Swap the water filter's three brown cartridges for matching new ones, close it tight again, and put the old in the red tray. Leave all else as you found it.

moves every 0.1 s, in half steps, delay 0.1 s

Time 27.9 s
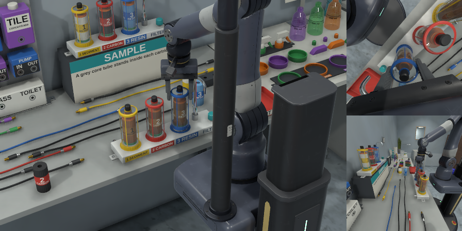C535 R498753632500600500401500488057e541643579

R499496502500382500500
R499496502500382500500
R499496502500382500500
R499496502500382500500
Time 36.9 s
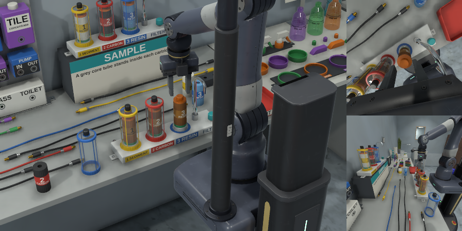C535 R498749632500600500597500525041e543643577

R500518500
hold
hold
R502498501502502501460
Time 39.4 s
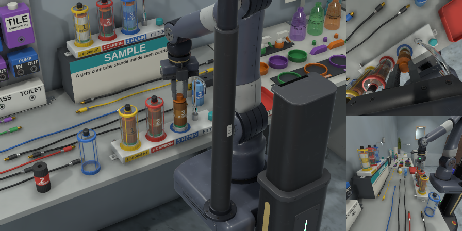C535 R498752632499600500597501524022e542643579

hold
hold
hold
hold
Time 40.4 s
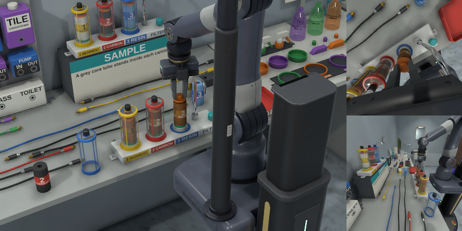C535 R498752632499600500597501524022e542643578

hold
hold
R502498501
hold
R500498500
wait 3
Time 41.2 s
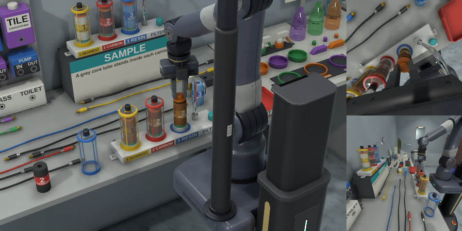C535 R498751632499600500597501524022e542643578

hold
R502498501
hold
hold
hold
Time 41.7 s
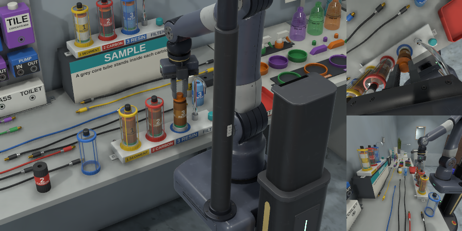C535 R498751632499600500597501524022e542642578

hold
hold
R500498500
hold
hold
R503498499
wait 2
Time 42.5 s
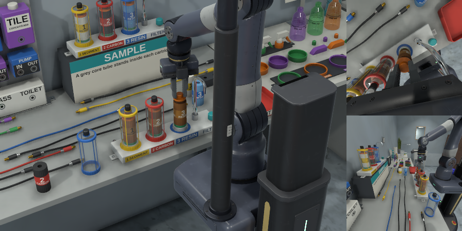C535 R498751632499600500597501524022e542642578

hold
hold
R500498500
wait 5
R502498501
hold
hold
hold
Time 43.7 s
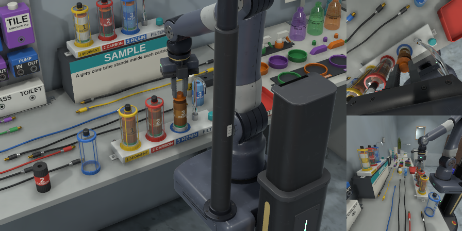C535 R498750632499600500597501524022e542642578

R500498500
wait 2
R502496501
R502490501
R500480500
R500470500
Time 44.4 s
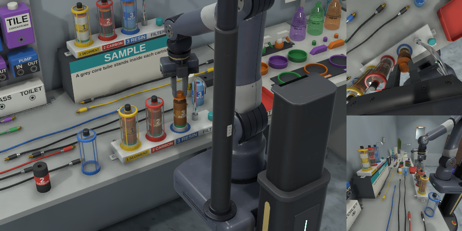C535 R498749632499600500597501524022e543642577

R500460500
R503454499
R503450499
R502452501
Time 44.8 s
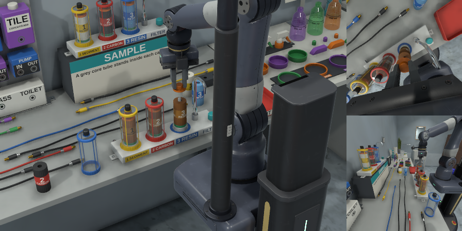C535 R498741632499600500597501524022e546643573

R500460500
R500470500
R500480500
R502488501
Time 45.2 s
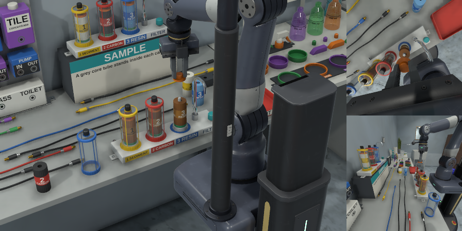C535 R498732632499600500597501524022e549643570

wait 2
R500500500
hold
R499502502
R495510508
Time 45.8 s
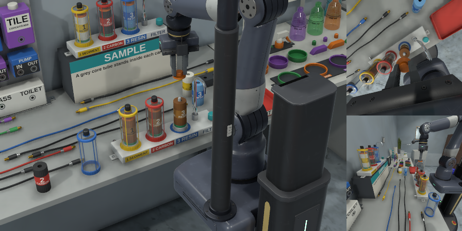C535 R498730632499600500597501524022e549643569

R487524518
R474546534
R464564546
R457576553501500498500
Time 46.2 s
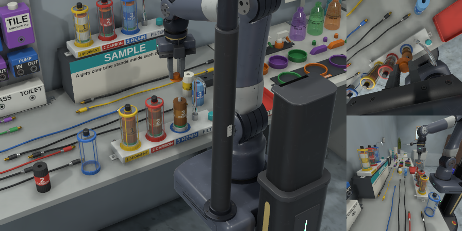C535 R495736636500600500597501524022e544643575

R457582553
R463590545
R473598535502498501500
R485604521
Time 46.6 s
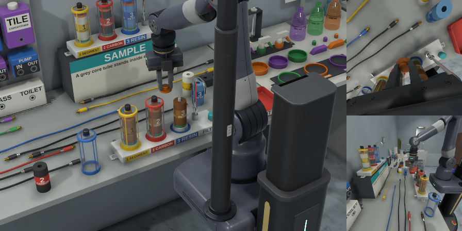C535 R486755647501600500597499524022e529645594

R494606510
R498596503
R500580500
R502554501
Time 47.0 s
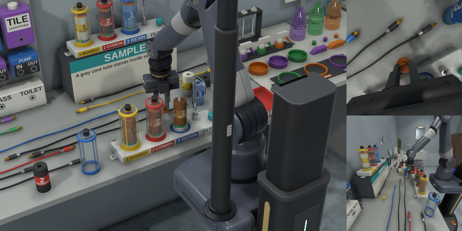C535 R483778650501600500597499525022e517652609

R503532499
hold
R501502498
hold
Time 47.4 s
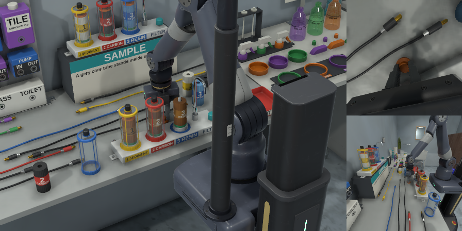C535 R483786650500600500597499525022e513656614

hold
R502498501500500500518
hold
hold
hold
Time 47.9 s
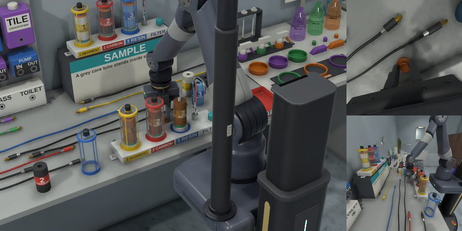C535 R483786650501600500597499525031e513656614

R501496498
R501484498
R501464498
R503434499
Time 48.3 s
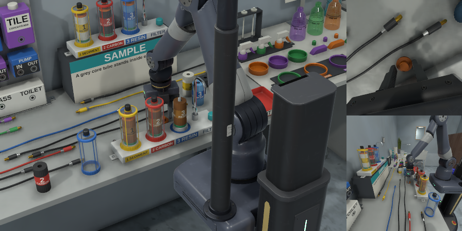C535 R483785649501600500597499525040e513655613

R503406499499502502500
R507392493499512502500
R514390485500526500507
R527400468500552500500
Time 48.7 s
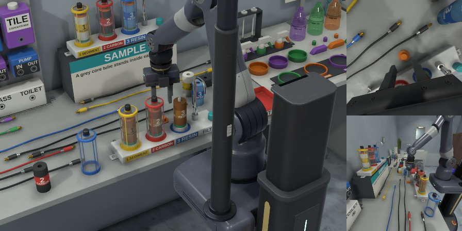C535 R484766649500600500598500521040e523648601

R539414453498578499511
R547432444498594499500
R547454444500598500503
R541480453499582502500
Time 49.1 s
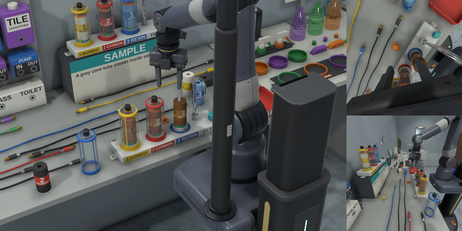C535 R491747640500600500595500469054e537643584

R531502465497560501500
R516520482498536499500
R507528493
R501520498500504500500
